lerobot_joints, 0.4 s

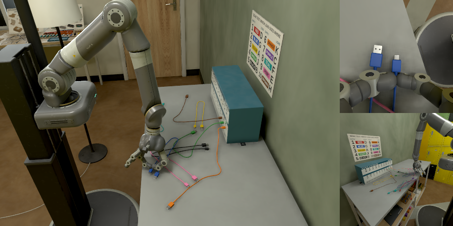R joints 7 46 -4 127 138 -18 62, 415 -141 16, -11 -23 -97, -93 38 1, 0, tips 0 -12 158, 30 112 167, 0 8 161, -30 112 167. Torso joints 890. Base. Camera 510 -1015 893, 0 83 -55, 100 -4 -5
{"j1.pos": 7.5, "j2.pos": 45.6, "j3.pos": -4.0, "j4.pos": 127.3, "j5.pos": 137.9, "j6.pos": -18.2, "j7.pos": 62.1, "grip.pos": 0, "thumb_x.pos": 0.0, "thumb_y.pos": -11.6, "thumb_z.pos": 158.0, "index_x.pos": 30.3, "index_y.pos": 111.9, "index_z.pos": 166.7, "middle_x.pos": 0.0, "middle_y.pos": 8.5, "middle_z.pos": 160.9, "ring_x.pos": -30.3, "ring_y.pos": 112.0, "ring_z.pos": 166.7, "t1.pos": 889.8, "forward.pos": 0.0, "left.pos": 0.0, "turn_left.pos": 0.0}

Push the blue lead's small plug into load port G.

{"j1.pos": 8.1, "j2.pos": 44.7, "j3.pos": -3.3, "j4.pos": 127.6, "j5.pos": 138.4, "j6.pos": -19.2, "j7.pos": 61.8, "grip.pos": 0, "thumb_x.pos": 0.0, "thumb_y.pos": -4.6, "thumb_z.pos": 154.0, "index_x.pos": 30.3, "index_y.pos": 98.9, "index_z.pos": 174.1, "middle_x.pos": 0.0, "middle_y.pos": -4.5, "middle_z.pos": 153.9, "ring_x.pos": -30.3, "ring_y.pos": 99.0, "ring_z.pos": 174.7, "t1.pos": 889.8, "forward.pos": 0.0, "left.pos": 0.0, "turn_left.pos": 0.0}
